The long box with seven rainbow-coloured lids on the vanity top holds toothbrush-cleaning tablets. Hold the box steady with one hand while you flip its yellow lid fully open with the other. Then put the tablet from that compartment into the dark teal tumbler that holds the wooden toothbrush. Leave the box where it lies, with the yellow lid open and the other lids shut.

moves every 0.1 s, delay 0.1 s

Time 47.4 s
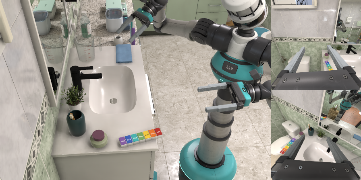C541 R488658516432549446437498578080e535682590 L557659417401507488487490599080e656709422

hold
R500501500
R498504500499500498500
R496509500498500495500
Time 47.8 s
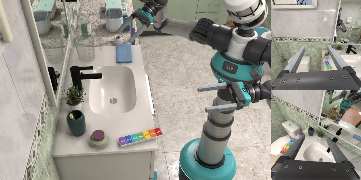C541 R488659516432549446437498578080e536682590 L557659417401507488487490599080e656709422

R494515500497501493500e501509497
R492521500495501490500e502514495
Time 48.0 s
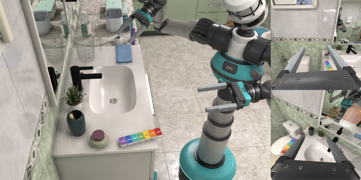C541 R487661516434552445437502578080e536684590 L557659417401507488487490599080e656709422

R491528498494501487500e503517495
R491535495493501484500e504519494
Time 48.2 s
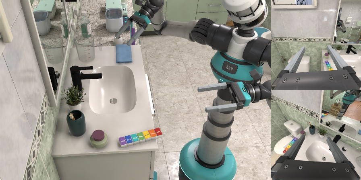C541 R485665516436554444438508578080e536686589 L557659417401507488487490599080e656709422

R491540492493501482500e503522491
R493545488492500480500e504525488
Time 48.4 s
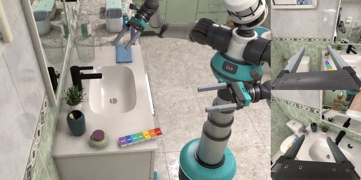C541 R483672515443558442440519578080e537690588 L557659417401507488487490599080e656709422

R497550482491499479500e505527485
R501553476491498478500e504528483
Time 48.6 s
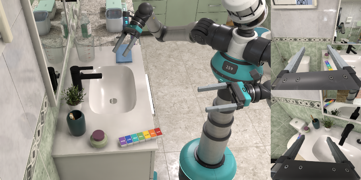C541 R481682513452562439445532577080e538695585 L557659417401507488487490599080e656709422

R506554470492498478500e503528480
R511554464492497478500e504527477
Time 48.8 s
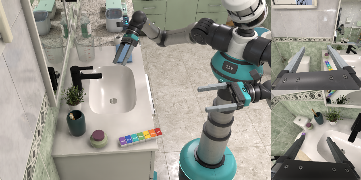C541 R481693508463565434450546573080e539701582 L557659417401507488487490599080e656709422

R517551459492495478500e504525474
R522548456493494479500e503523472
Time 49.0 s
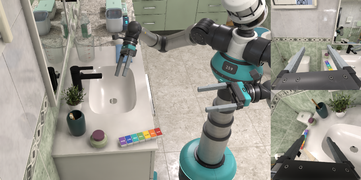C541 R483705500476566429458558569080e539707577 L557659417401507488487490599080e656709422

R526543454495494481500e502521472
R529538454496493482500e502518472
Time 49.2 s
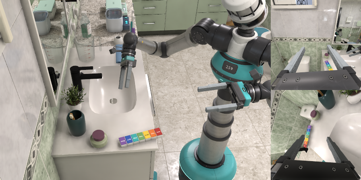C541 R488716491490565425465568564080e540713571 L557659417401507488487490599080e656709422

R531532456496493484500e502515473
R531526459497493487500e502513475
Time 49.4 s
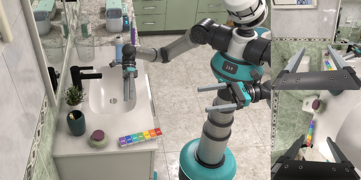C541 R494724481503563423472575560080e540717564 L557659417401507488487490599080e656709422

R529521464498493489500
R526516470499494491500
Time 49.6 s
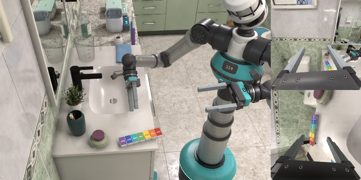C541 R501730472513561422477579557080e541720559 L557659417401507488487490599080e656709422

R521512477499495493500
R515508485500497496500
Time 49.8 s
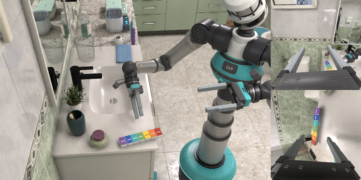C541 R506734465521559422480581555080e541721554 L557659417401507488487490599080e656709422

R508504492500498498500
hold
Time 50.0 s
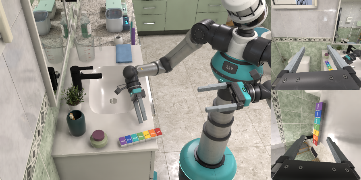C541 R510736461526558422481582555080e541722552 L557659417401507488487490599080e656709422

hold
L499502500
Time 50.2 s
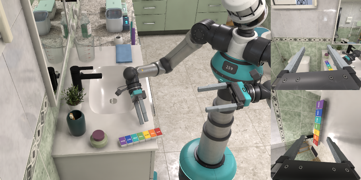C541 R511737461527557423481582554080e541722551 L557659417401507488487490599080e656709422

L492510501500499497500
L483519503501499494495
